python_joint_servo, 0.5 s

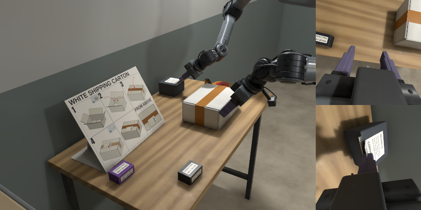R joints 16 50 -72 94 39 -68 -9, 439 -396 98, 54 -51 -67, 48 -46 74, 0. L joints -4 27 -4 109 -66 -40 38, 437 194 193, 40 -43 -81, -72 -69 0, 60. Torso joints 601. Camera 840 1016 659, -16 -88 -44, -98 20 -5
right.servo_j([0.272, 0.867, -1.258, 1.638, 0.673, -1.179, -0.155])
right.gripper.move(0.000)
left.servo_j([-0.071, 0.473, -0.068, 1.907, -1.145, -0.693, 0.669])
left.gripper.move(0.060)
torso.move(0.601)

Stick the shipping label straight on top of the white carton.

right.servo_j([0.284, 0.913, -1.254, 1.721, 0.687, -1.227, -0.182])
